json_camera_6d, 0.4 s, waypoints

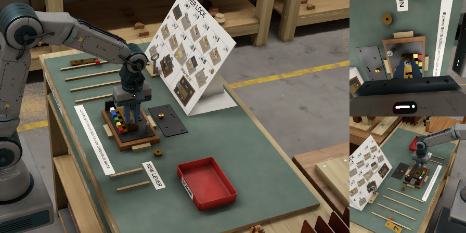R -136 6 1837, -6 79 61, -92 20 -34, 19. Base. Camera 2104, 6 -79 -61
{"arm": {"position": [-0.136, 0.006, 1.837], "rotation": [0.391, 0.584, -0.712, -0.919, 0.197, -0.343], "gripper": 0.019}, "base": [0.000, 0.000, 0.000]}

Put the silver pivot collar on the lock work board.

{"arm": {"position": [-0.129, 0.002, 1.800], "rotation": [0.390, 0.584, -0.712, -0.919, 0.197, -0.342], "gripper": 0.009}, "base": [0.000, 0.000, 0.000]}
